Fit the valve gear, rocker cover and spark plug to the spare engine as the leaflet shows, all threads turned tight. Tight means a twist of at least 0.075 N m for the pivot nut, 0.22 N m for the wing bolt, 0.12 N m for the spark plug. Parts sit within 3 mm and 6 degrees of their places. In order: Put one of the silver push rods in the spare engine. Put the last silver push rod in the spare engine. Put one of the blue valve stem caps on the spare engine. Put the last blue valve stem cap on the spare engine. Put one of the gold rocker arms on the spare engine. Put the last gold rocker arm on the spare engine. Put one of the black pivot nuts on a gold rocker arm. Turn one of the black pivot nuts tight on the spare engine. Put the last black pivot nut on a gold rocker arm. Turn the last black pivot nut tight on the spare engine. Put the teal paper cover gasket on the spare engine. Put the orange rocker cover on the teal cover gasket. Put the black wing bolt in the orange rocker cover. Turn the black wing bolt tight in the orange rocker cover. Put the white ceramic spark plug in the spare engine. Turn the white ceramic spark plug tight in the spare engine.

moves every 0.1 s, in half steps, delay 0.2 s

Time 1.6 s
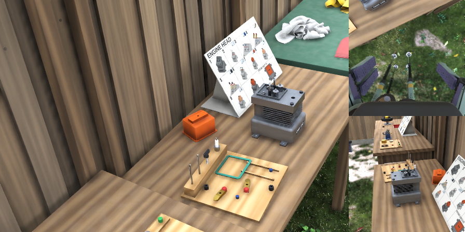C534 R640686572500600500585500552120e717667551

hold
B504501500
B516503500
B531506500
B545509500
B554511500
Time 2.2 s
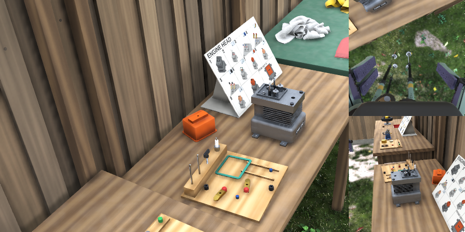C534 R638686575500600500586500552120e715667552

B559512500
B557511500
B551510500
B540508500
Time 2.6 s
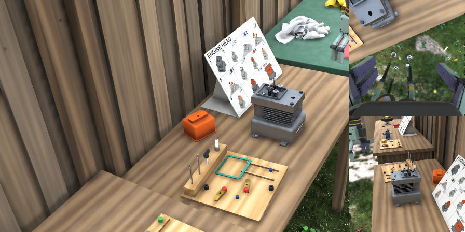C534 R622686592500600500585500552120e701667568

B526505500
hold
hold
hold
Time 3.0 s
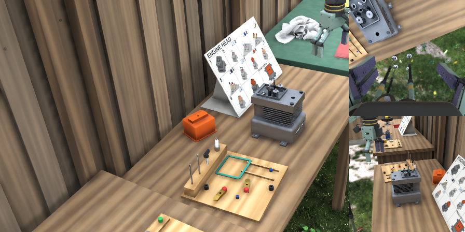C534 R611687604500600500585500552120e689667581

hold
hold
hold
hold
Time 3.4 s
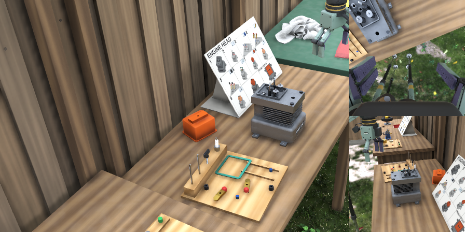C534 R612686603500600500586500552120e689667581

R487504495500500500460
R471508487500498500460
R444516474500496500460
R422522463500496500460e457474522
